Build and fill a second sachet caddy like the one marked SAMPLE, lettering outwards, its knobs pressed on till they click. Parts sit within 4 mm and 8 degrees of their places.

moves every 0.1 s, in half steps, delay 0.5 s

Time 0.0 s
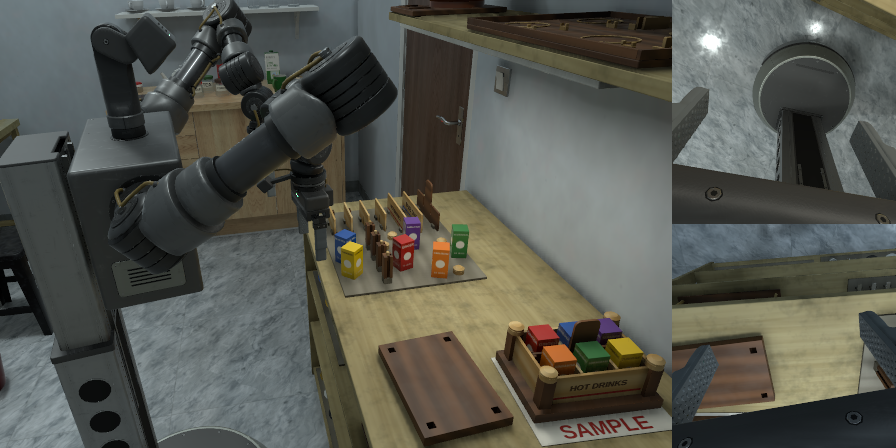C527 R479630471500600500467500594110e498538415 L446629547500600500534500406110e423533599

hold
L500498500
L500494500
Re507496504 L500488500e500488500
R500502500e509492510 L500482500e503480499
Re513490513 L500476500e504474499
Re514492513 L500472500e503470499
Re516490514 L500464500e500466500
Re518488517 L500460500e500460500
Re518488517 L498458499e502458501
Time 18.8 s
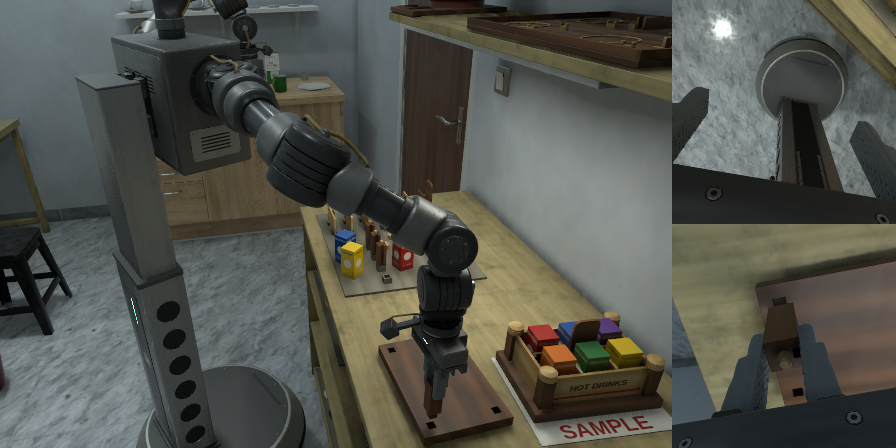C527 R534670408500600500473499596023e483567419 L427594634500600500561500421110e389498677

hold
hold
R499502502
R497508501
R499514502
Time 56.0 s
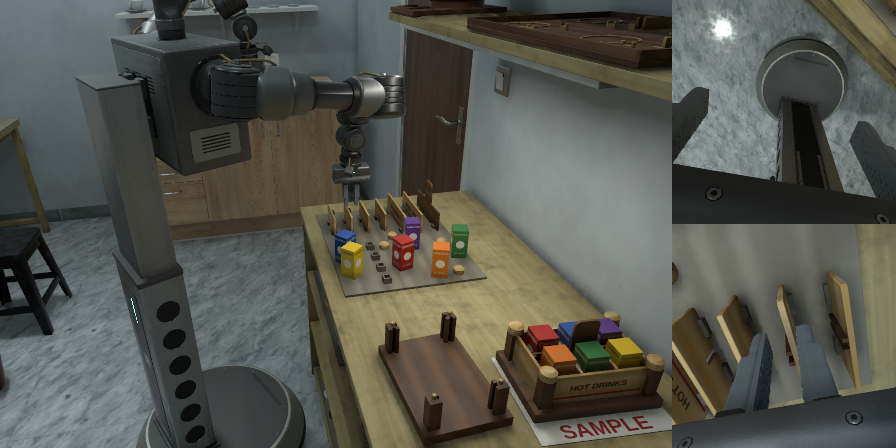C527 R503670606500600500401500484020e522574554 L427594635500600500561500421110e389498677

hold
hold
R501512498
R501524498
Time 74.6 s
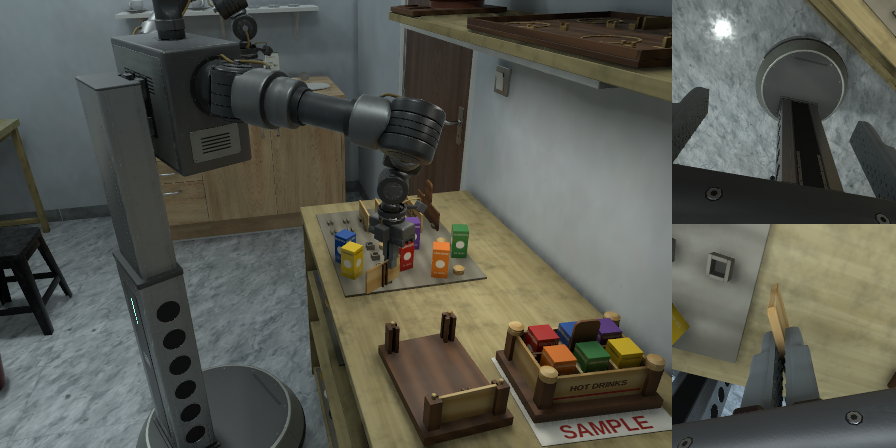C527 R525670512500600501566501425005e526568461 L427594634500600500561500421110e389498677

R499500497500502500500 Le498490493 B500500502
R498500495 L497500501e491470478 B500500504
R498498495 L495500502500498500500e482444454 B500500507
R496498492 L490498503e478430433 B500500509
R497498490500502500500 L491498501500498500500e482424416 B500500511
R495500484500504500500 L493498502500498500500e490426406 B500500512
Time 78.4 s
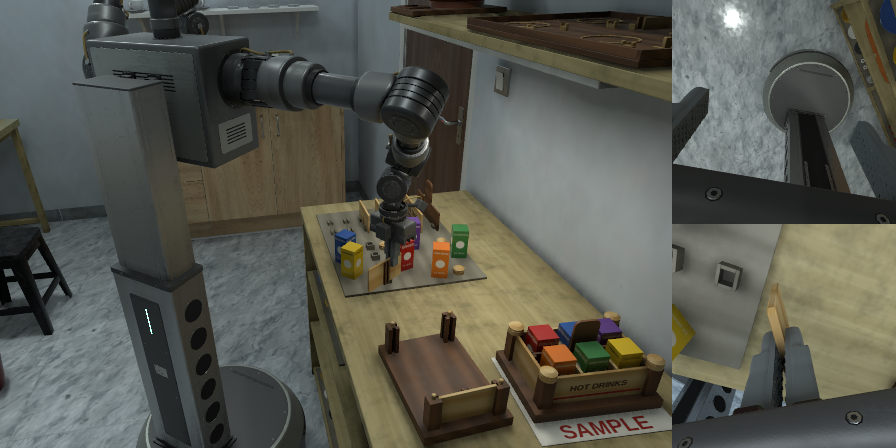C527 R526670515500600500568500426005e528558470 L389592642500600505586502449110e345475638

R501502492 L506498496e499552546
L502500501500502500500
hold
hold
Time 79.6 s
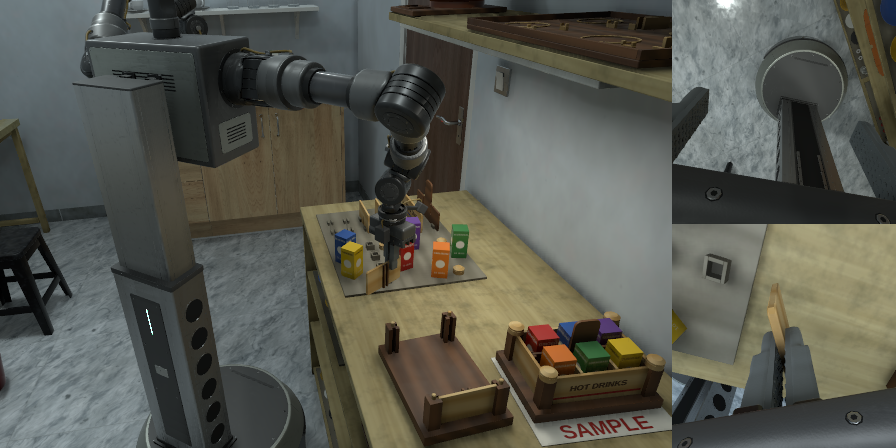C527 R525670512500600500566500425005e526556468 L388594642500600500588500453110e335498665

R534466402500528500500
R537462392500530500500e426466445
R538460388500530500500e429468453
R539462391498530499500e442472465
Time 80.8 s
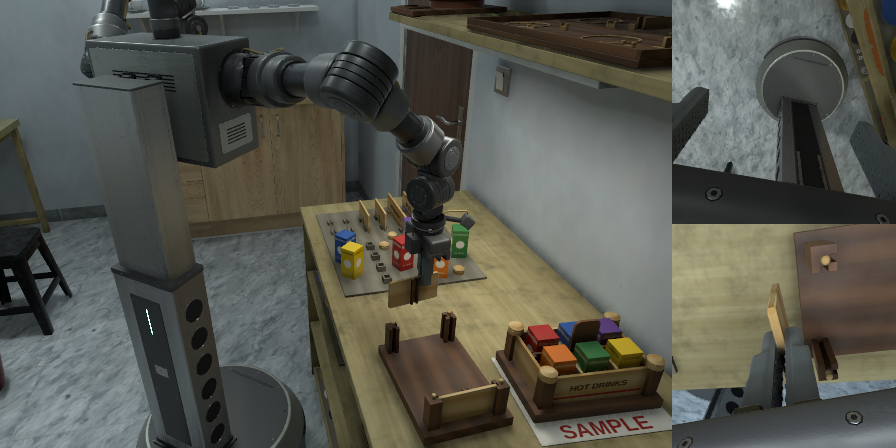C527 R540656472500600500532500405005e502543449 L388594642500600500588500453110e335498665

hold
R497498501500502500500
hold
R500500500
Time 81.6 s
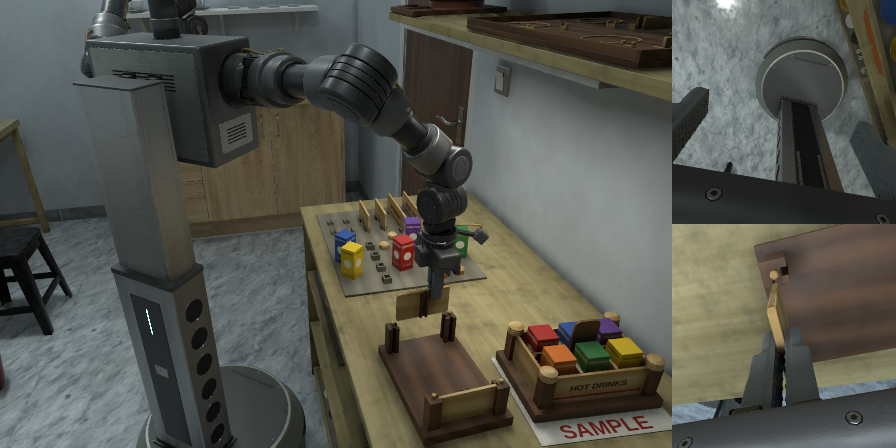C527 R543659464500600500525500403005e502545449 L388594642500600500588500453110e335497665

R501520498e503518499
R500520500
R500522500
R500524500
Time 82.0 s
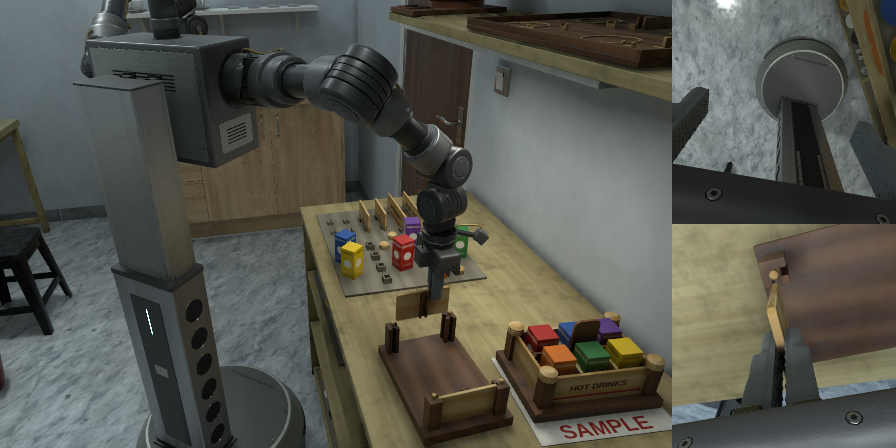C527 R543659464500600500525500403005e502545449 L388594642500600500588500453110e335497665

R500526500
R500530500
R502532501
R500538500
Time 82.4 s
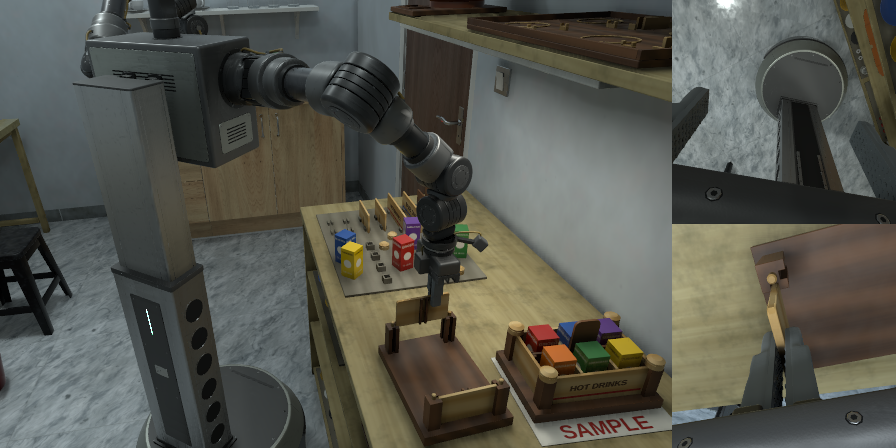C527 R543663464500600500525500403005e503548449 L388594642500600500588500453110e335497665

R500542500
R498542499e509532503
R500534500
R499522502
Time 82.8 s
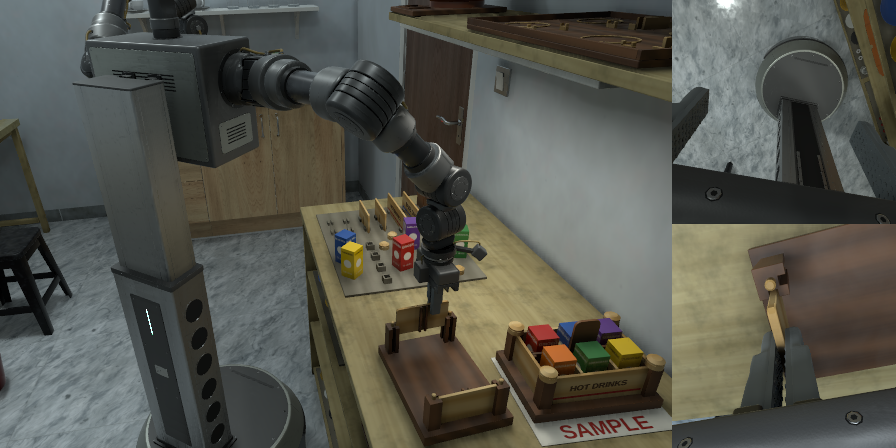C527 R543669464500600500525500403005e505551450 L388594642500600500588500453110e335497665

hold
R500502500
hold
hold
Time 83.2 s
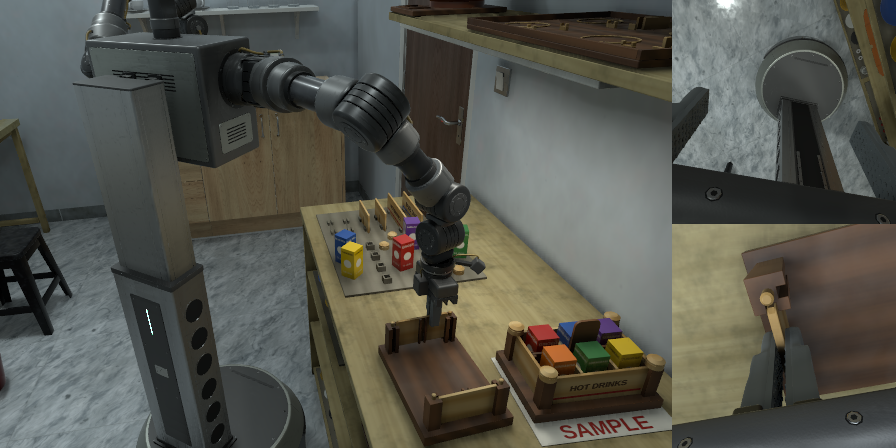C527 R543677464500600500525500403005e508557451 L388594642500600500588500453110e335497665

R500502500500500500510
R500502500500500500509
hold
hold
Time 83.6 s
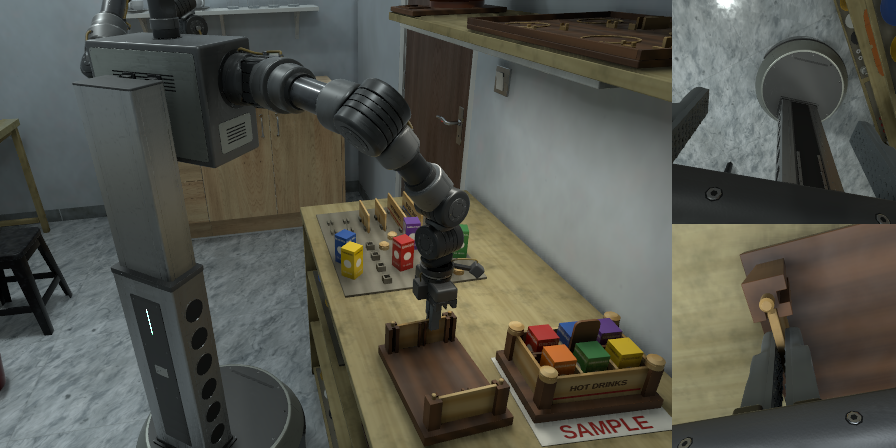C527 R543679464500600500525500403005e508559452 L388594642500600500588500453110e335497665

R500496500
R500484500
R498470499
R498446499
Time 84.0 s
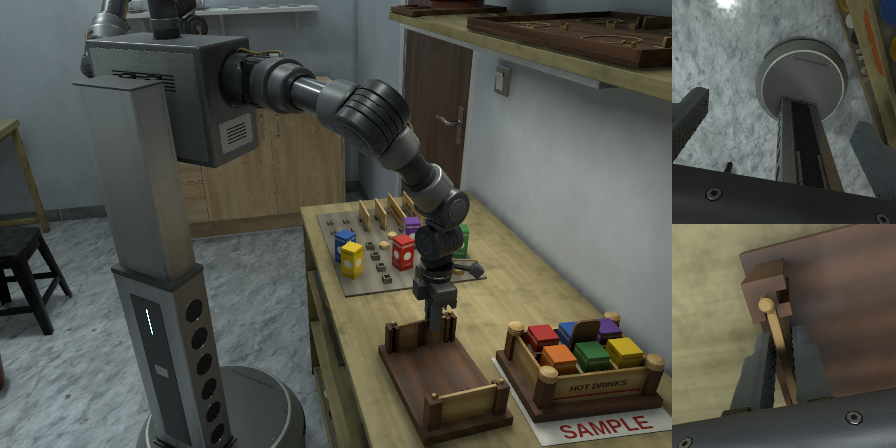C527 R543679464500600500525500403014e508559452 L388594642500600500588500453110e335498665

R497430501
R499428508500502500500e478454490
R499438521500506500506e480464491
R499462546500514500500e496486499
R501484572500522500500
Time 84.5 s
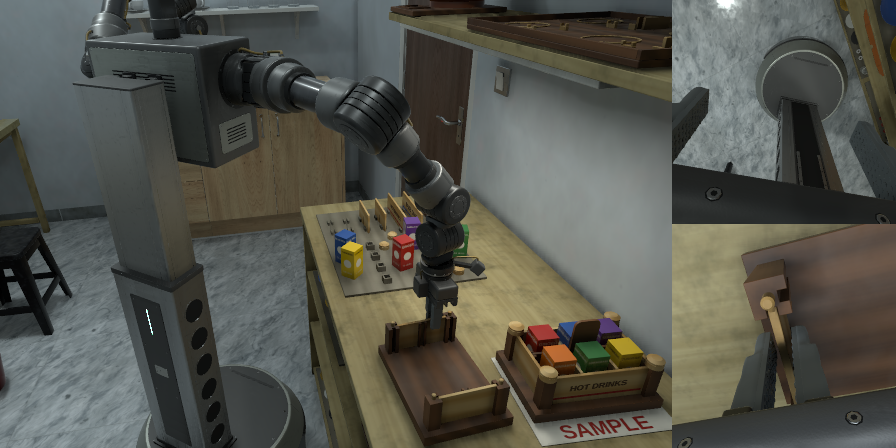C527 R543676464500600500525500403014e508557451 L388594642500600500588500453110e335497665

R502502600500528500500
R500506616500534500500
R500508625502536501500e554532535
R498506624502536501500
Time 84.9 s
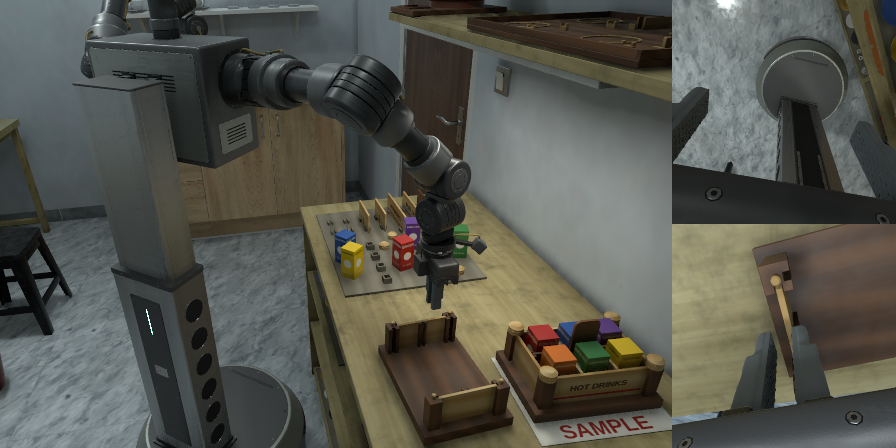C527 R543663466501600500523500403014e504548449 L388594642500600500588500453110e335498665

R499506622499536502500
R499506622499536502500
R500506625500538500500
R500506625500538500500
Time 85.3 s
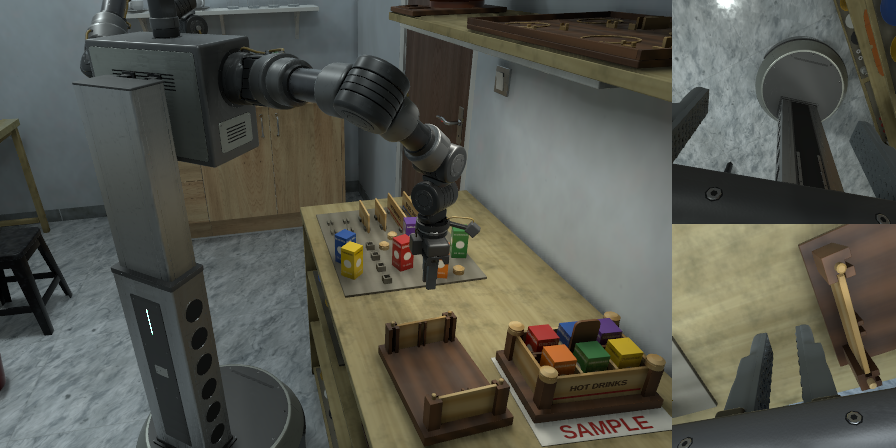C527 R543662483501600500506500400020e509550453 L388594642500600500588500453110e335497665

R500506625500538500500
R498506624500536500500
R498506624500536500500
R499506622500538500500
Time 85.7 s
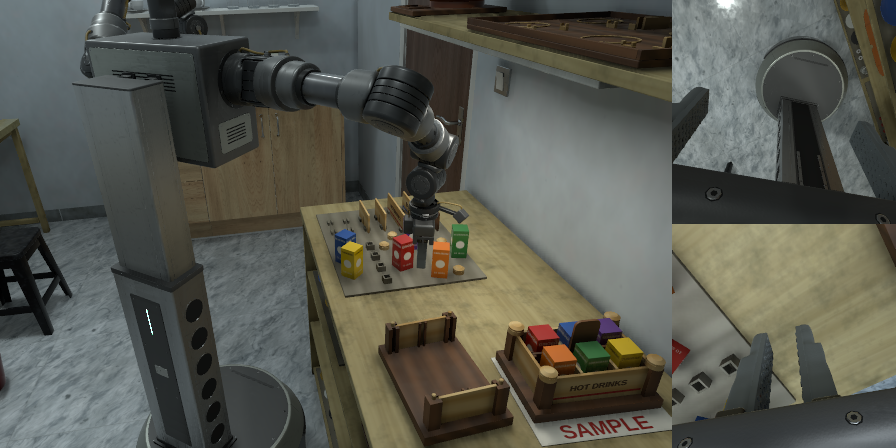C527 R542663506500600500482500402020e522555463 L388594642500600500588500453110e335497665

R500506623500538500500
R500506623502536501500e542514618
R500506623500536500500
R500504623500536500500
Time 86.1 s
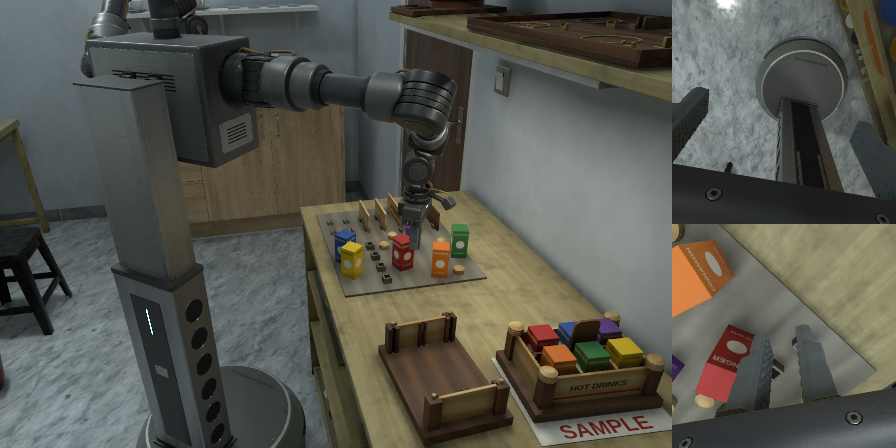C527 R542665530500600500458500409020e536560481 L388594642500600500588500453110e335497665

R497506621500536500500
R499506622500536500500
R499506620500538500500
R499506622501538498500
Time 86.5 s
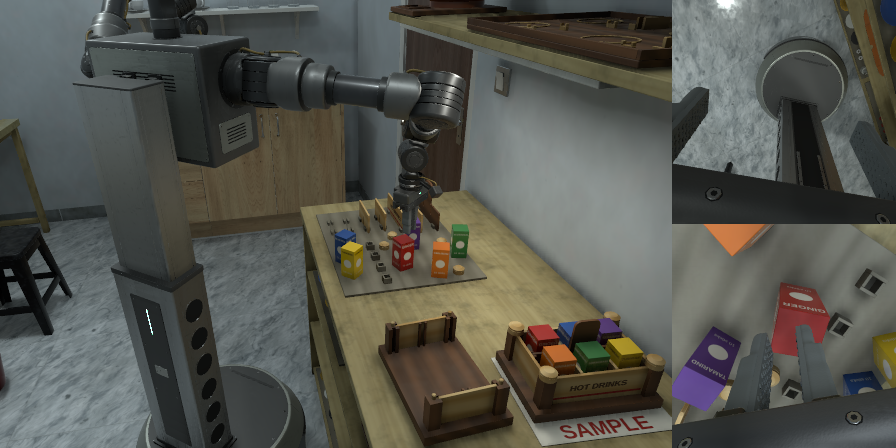C527 R542666554500600500437500422020e546564503 L388594642500600500588500453110e335497665

R499506622501536498500e488510616
R498506624503536499500
R500504618502534501500
R500508612500532500500
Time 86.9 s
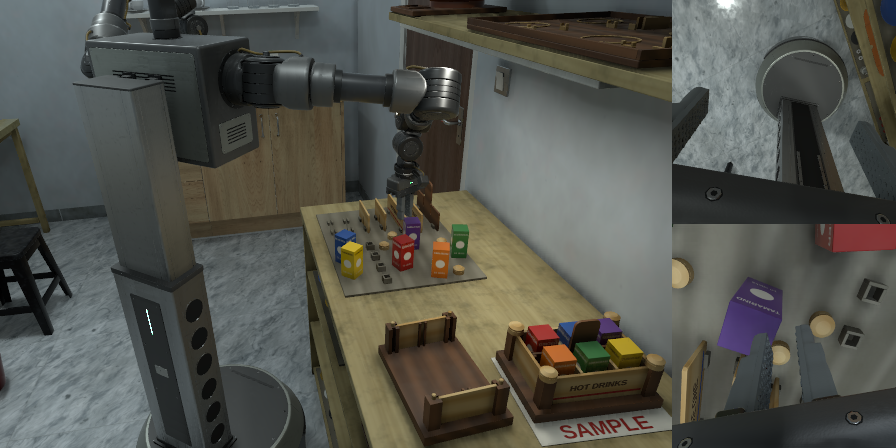C527 R541667578500600500420500440020e549567527 L388594642500600500588500453110e335497665

R499516589500526500500
R498526561501518498500
R500528532501510498500
R500524513
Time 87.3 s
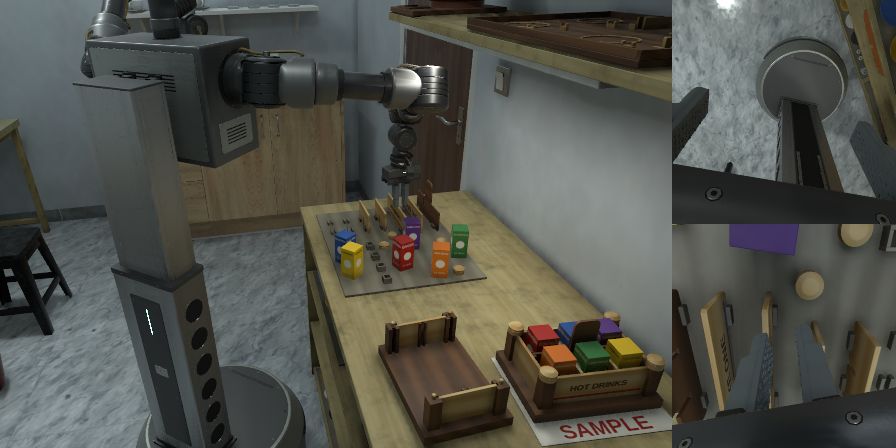C527 R541668602500600500408500462020e547569550 L388594642500600500588500453110e335497665

R502516501
hold
hold
hold
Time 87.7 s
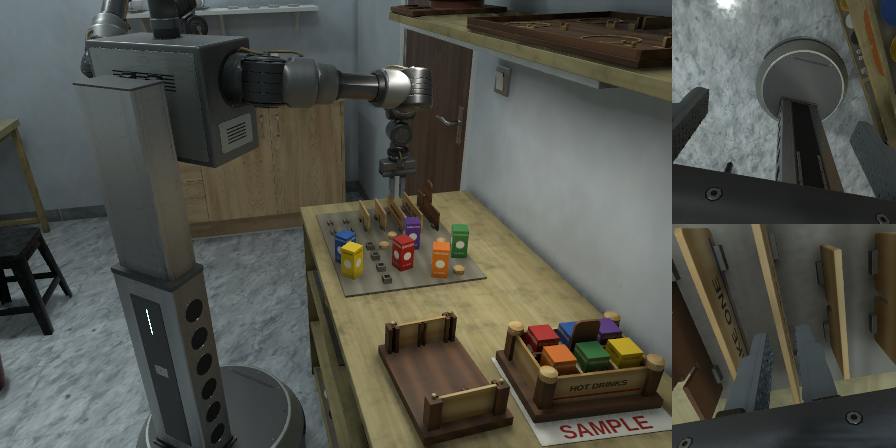C527 R541671620500600500402500479020e541573567 L388594643500600500588500453110e335497665

R500510500
R503522499
R503532499
R503534499
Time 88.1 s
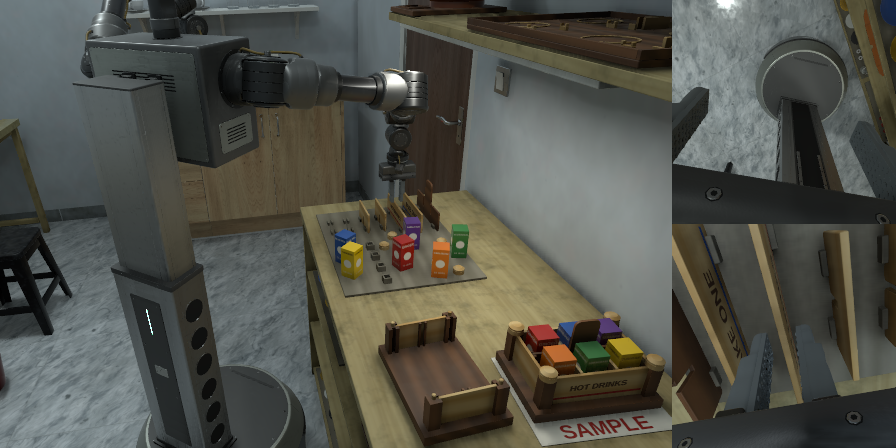C527 R541675622500600500402500481020e540576569 L388594642500600500588500453110e335497665

R500528500
R500520500
R498510499
hold
hold
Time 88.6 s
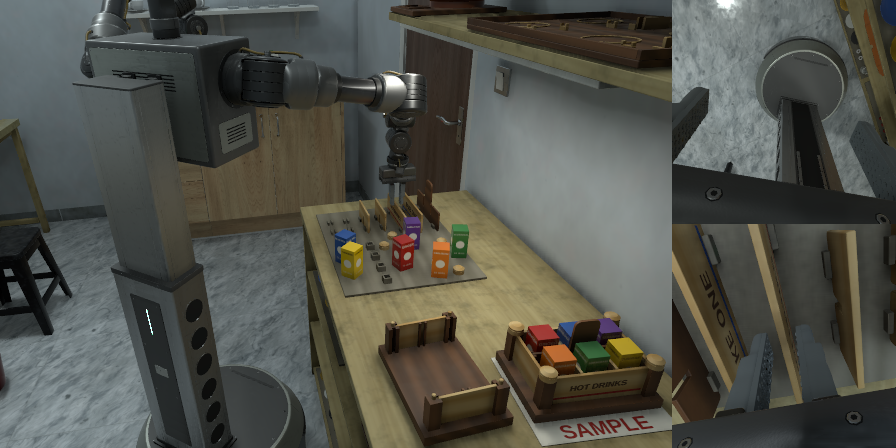C527 R541678622500600500402500481020e539578570 L388594642500600500588500453110e335497665

R500498500502502501480
hold
R500500500500500500500
hold
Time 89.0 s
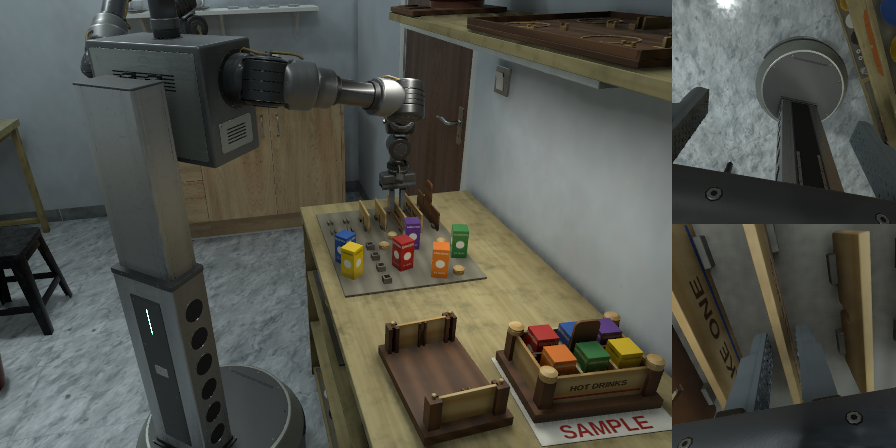C527 R541683622500600500402500481020e538581570 L388594642500600500588500453110e335497665

R500498500
R500488500
R500472500e507476498
R500448500
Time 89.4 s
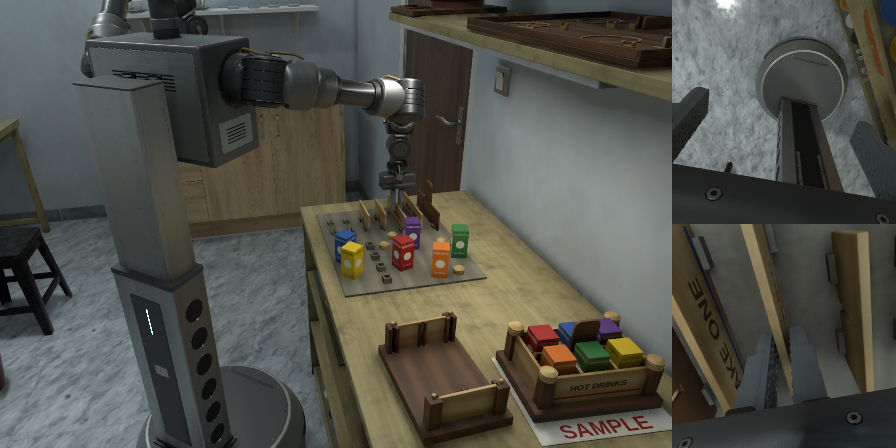C527 R541683622500600500402500482006e538581570 L388594642500600500588500453110e335497665

R499430496
R497412478
R495404458
R495408441
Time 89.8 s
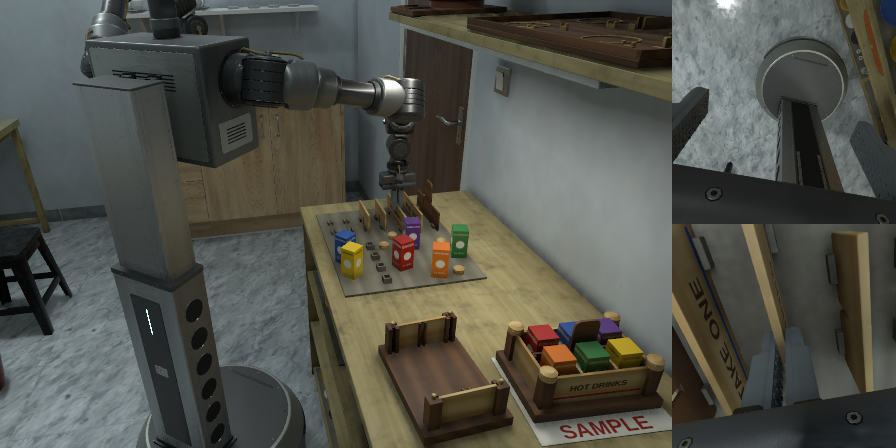C527 R541682622500600500402500481005e538580570 L388594642500600500588500453110e335497665

R495420433
R494444418
R492470404499498502500e520476410
R490490393
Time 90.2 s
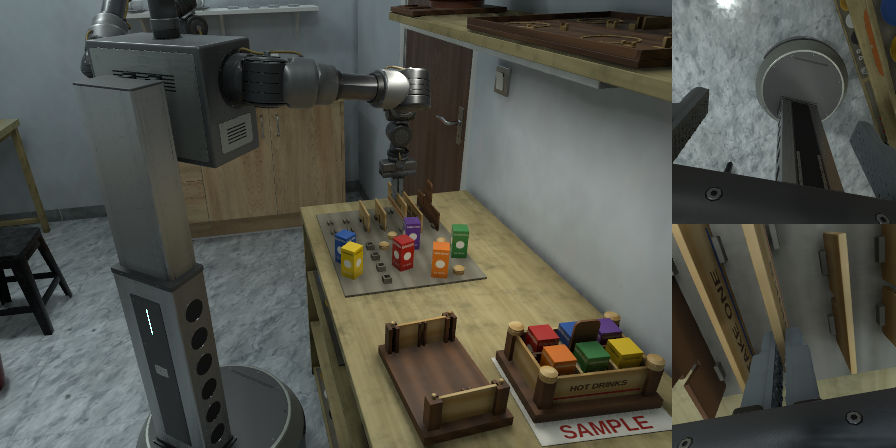C527 R541670621501600500402501481005e542572566 L388594643500600500588500453110e335497665

R491498385
R489502378
R489500378
R489500378
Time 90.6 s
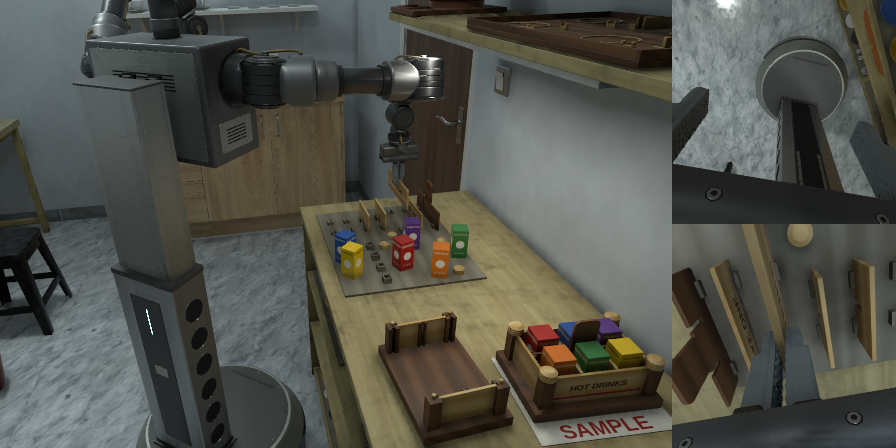C527 R540654608501600501402501481005e547564552 L388594642500600500588500453110e335498665

R488500380498498499500
R488500380
R490500380
R490500380499498502500
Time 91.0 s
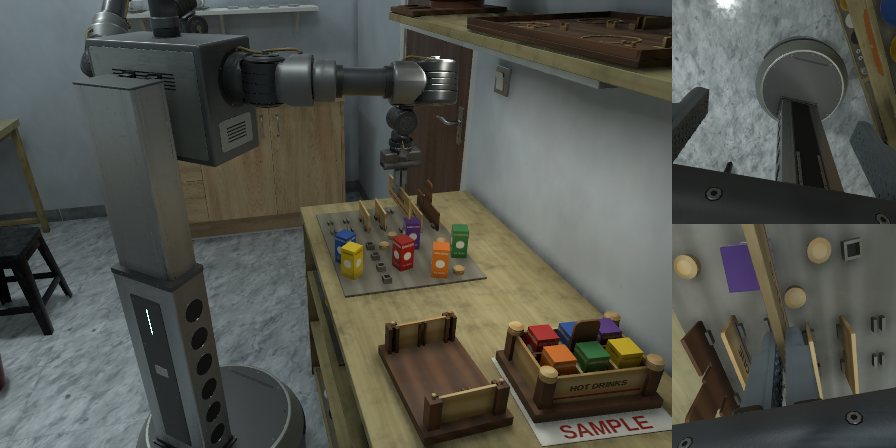C527 R539653586500600501402500480005e550562531 L388594642500600500588500453110e335497665

R490500380
R489500378e436492377
R488500380e427494380
R488500380e419496384
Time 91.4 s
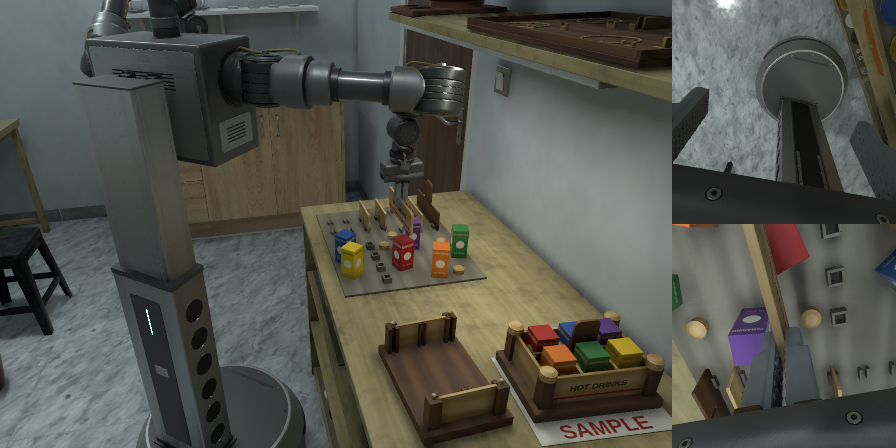C527 R537653563501600500402501479005e547562508 L388594642500600500588500453110e335497665

R488500380
R489502378
R490500380500498500500e404486410
R490500380e401488420
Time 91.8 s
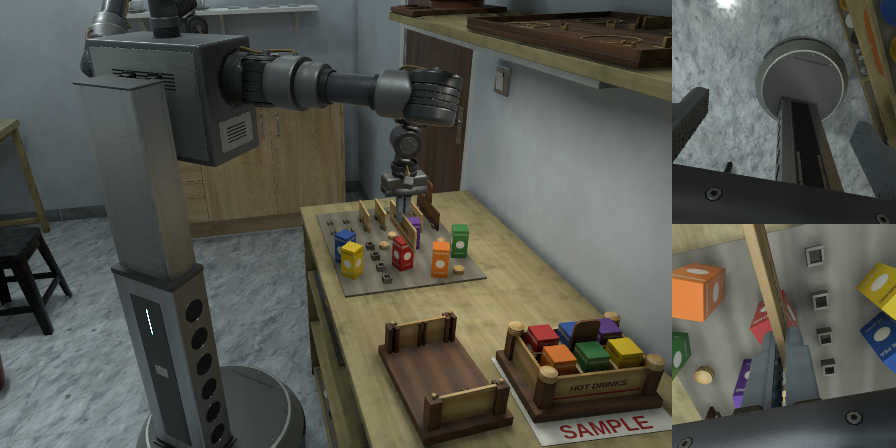C527 R535653539500600500402500478005e538559484 L388594642500600500588500453110e335497665

R489500382e398490427
R488500380
R488498380
R490500380498498499500
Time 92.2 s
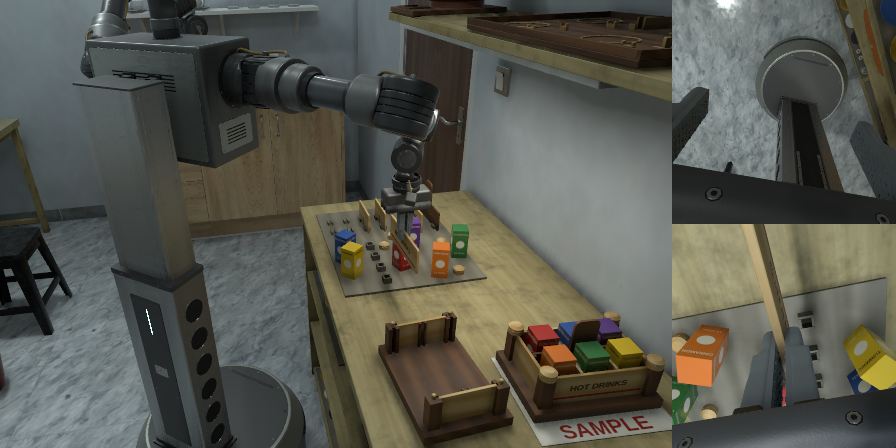C527 R533653516500600500402500478005e522558463 L388594642500600500588500453110e335498665

R490500380e421488467
R492500381
R490500380
R488500380
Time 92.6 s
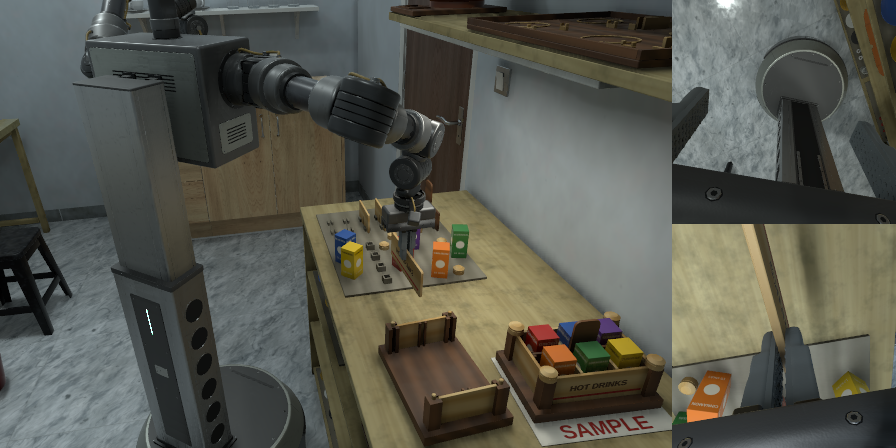C527 R532654493500600501403500478005e502555448 L388594642500600500588500453110e335498665

R488500380500498500500e468468493
R491500385e490450503
R493502392e501462504
R493510415e497488501
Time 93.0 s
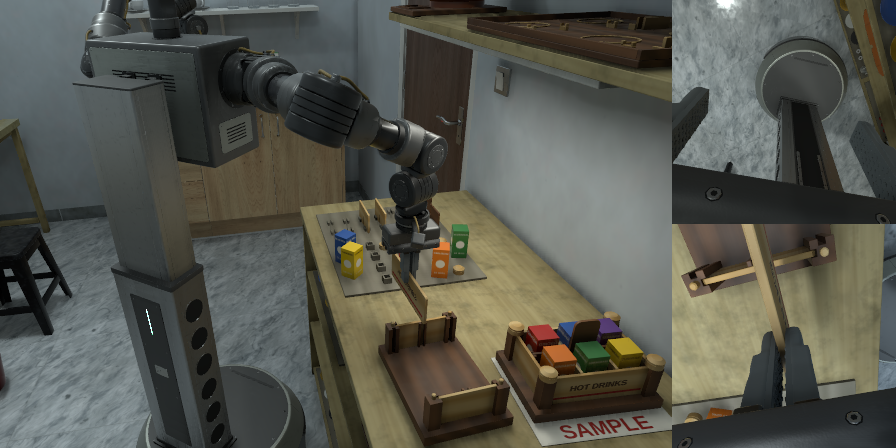C527 R530653469500600500403500477005e487552441 L388594642500600500588500453110e335497665

R495520439499500497500
R496528469
R498524487
R501516498
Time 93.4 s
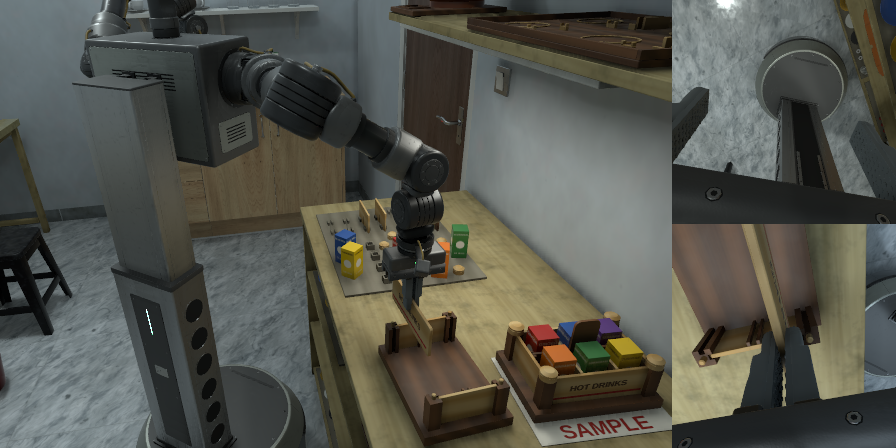C527 R528654446500600501403500476005e480546440 L388594642500600500588500453110e335497665

hold
hold
R499498502
hold
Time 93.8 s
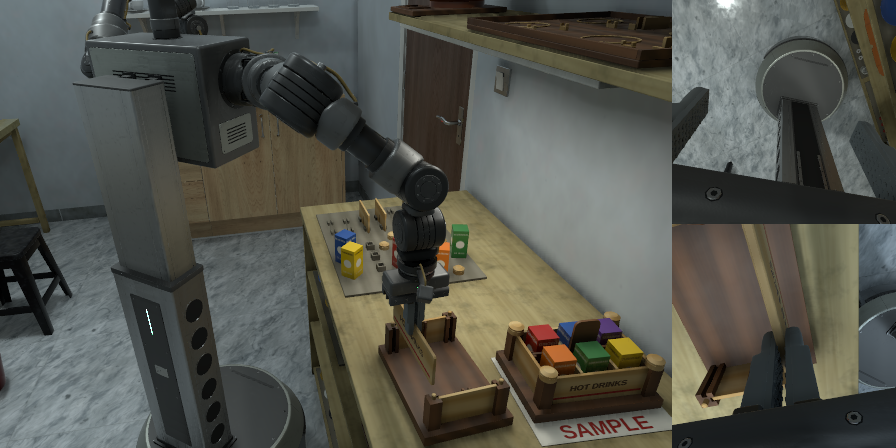C527 R527657433500600500403500476005e480547439 L388594642500600500588500453110e335498665

R499500502
R499506504
R501510504
R499512502499498502500
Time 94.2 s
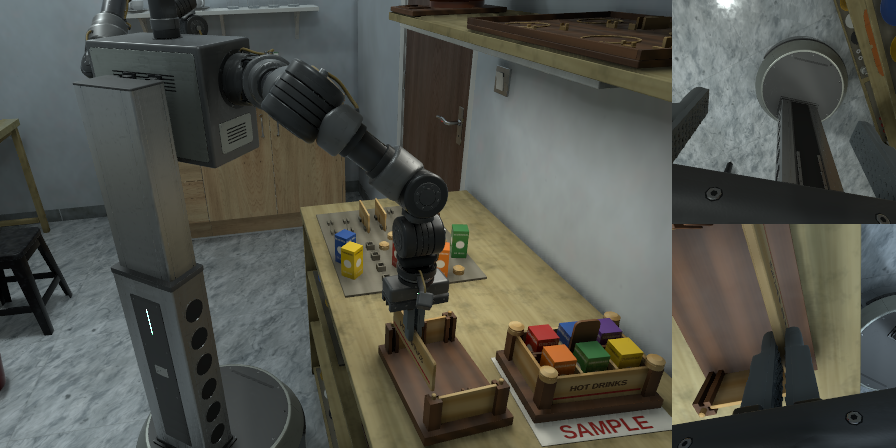C527 R527659433501600500403500476005e481548439 L388594642500600500588500453110e335497665

R500512500
R498516499
R500518500
R500520500
R500524500
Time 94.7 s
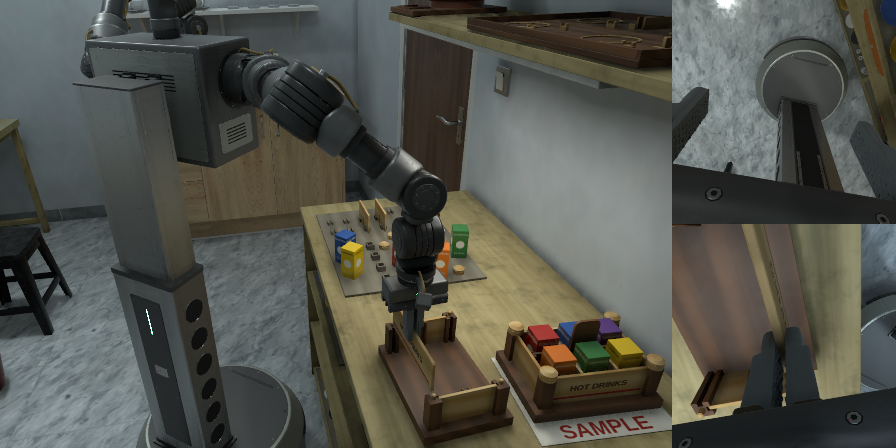C527 R527660433501600500403501476005e481549439 L388594642500600500588500453110e335497665

R499528502
R500530500
R500532500
R500536500
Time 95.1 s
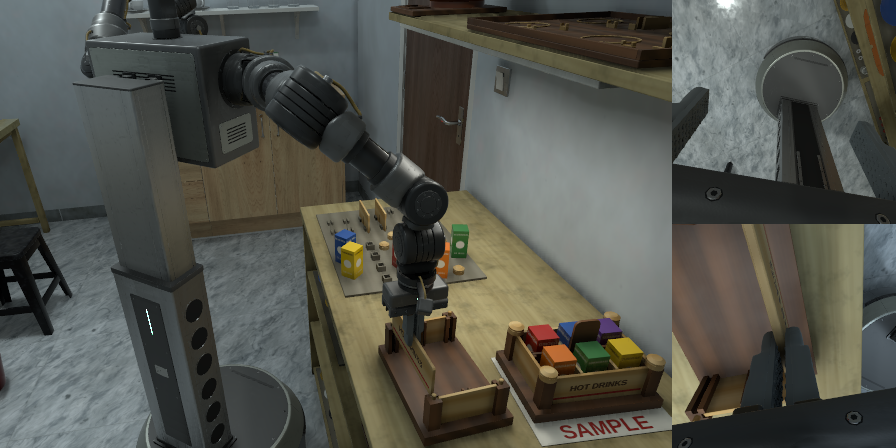C527 R527663433500600500403500475005e482551440 L388594642500600500588500453110e335497665

R499542502
R500540500
R500532500
R500520500
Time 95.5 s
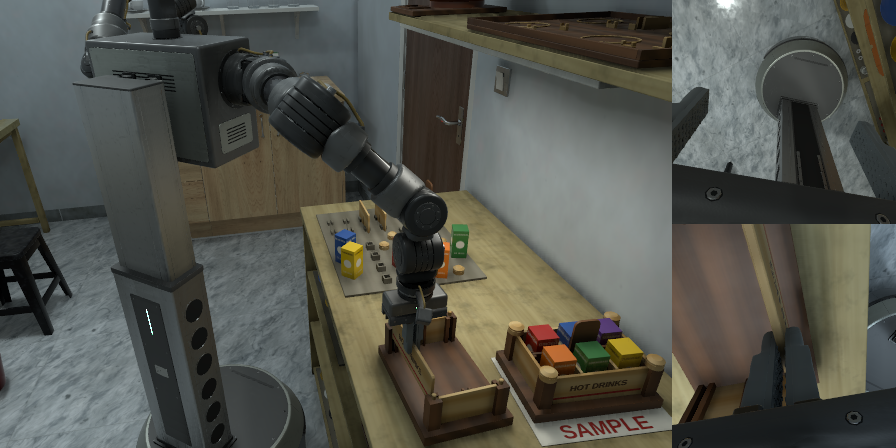C527 R527668433500600500403500475005e483555440 L388594642500600500588500453110e335497665

hold
hold
hold
R499502502500500500500
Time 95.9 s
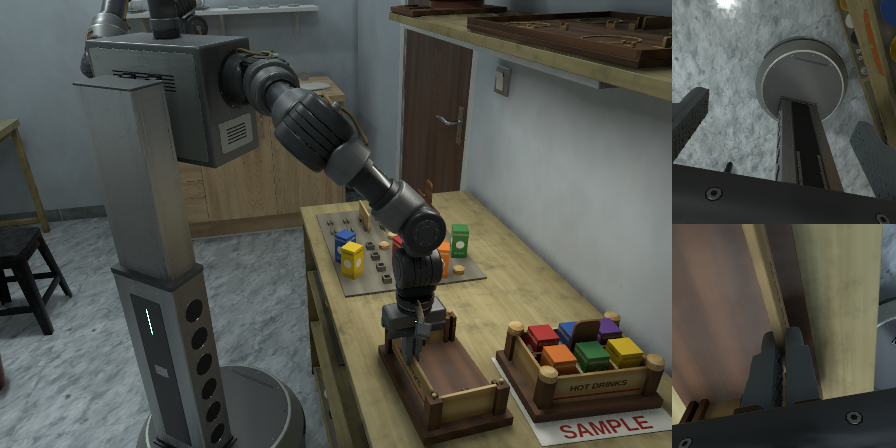C527 R527676433500600500403500475005e485561440 L388594642500600500588500453110e335497665

R499502502500500500510
R499502502500500500509
hold
R500502500
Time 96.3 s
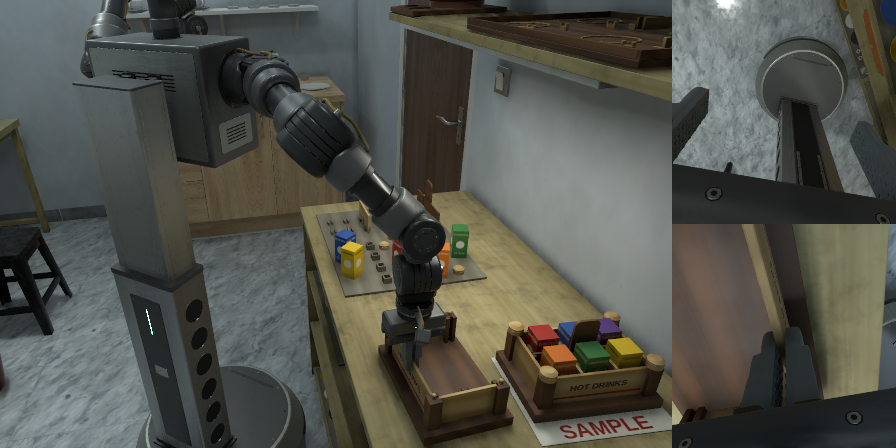C527 R527678433500600500403500475005e485563441 L388594642500600500588500453110e335497665

R501498498
R498486499
R498468499
R498446499
R499430502
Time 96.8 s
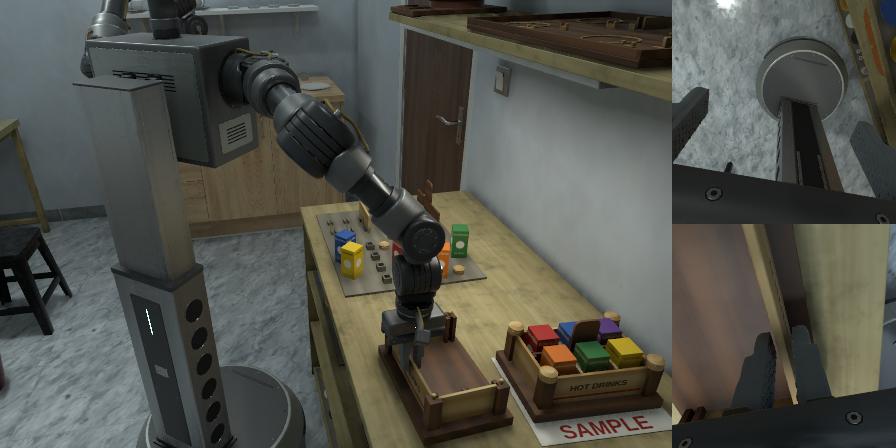C527 R527679433500600500403500475014e485564441 L388594642500600500588500453110e335498665

R501428509500496500500
R504438520500492500506
R506462544502480501500e497470501
R512484572502466501500
